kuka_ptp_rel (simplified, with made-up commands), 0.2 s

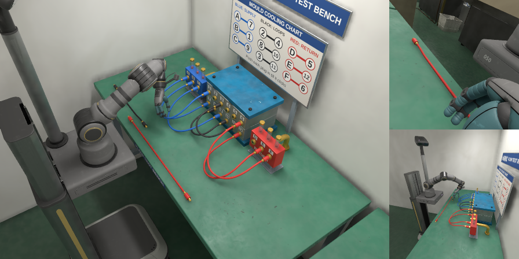R joints 7 57 50 89 129 -101 33, 419 87 109, 21 -33 -92, -85 -53 0, 28, tips 13 19 104, 20 59 106, 5 59 106. Torso joints 593. Base. Camera -92 -957 1190, 37 59 -72, 84 -54 0

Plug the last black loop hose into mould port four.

PTP_REL {A1 -3.78, A2 4.41, A3 -0.18, A4 -4.91, A5 5.20, A6 -2.16, A7 8.87}
